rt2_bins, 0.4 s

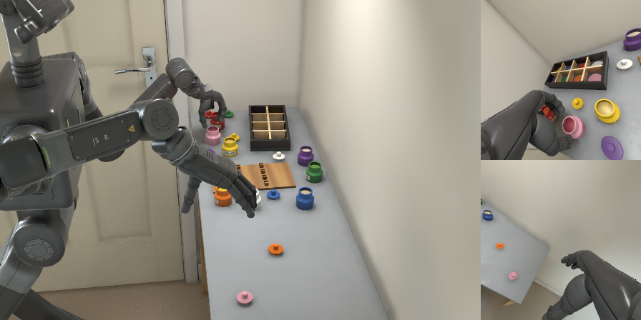R 381 -327 339, 0 0 -100, 100 0 0, 96, tips 15 -12 123, 21 106 124, 4 106 125, -13 107 122, -28 104 102. L 392 482 79, 0 0 -100, -76 -65 0, 45, tips 15 -17 124, 23 -77 125, 6 -77 126, -10 -40 66, -21 -39 59. Base. Camera 361 -1267 1030, 6 84 -53, 100 -7 -1

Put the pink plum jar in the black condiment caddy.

0 128 128 128 128 128 128 0 128 128 128 128 128 128 128 128 128 128 128 128 128 128 128 128 128 127 128 127 127 136 128 128 128 128 128 128 128 128 128 128 128 128 128 128 128 128 128 128
